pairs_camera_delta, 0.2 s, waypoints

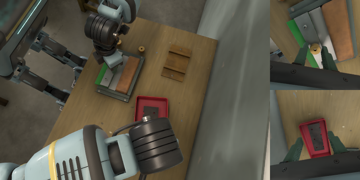R 33 157 479, 1 34 94, -99 -9 4, 63. L -90 -90 685, -1 34 94, 57 77 -28, 33. Base. Camera 663, 0 -34 -94

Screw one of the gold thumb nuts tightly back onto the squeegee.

R: position x=+0 y=+0 z=+0 | L: position x=+0 y=+0 z=+0 rotation rx=+0.0 ry=+0.0 rz=+0.2 grip=-33 | base forward=+1 left=+0 turn_left=+0.0
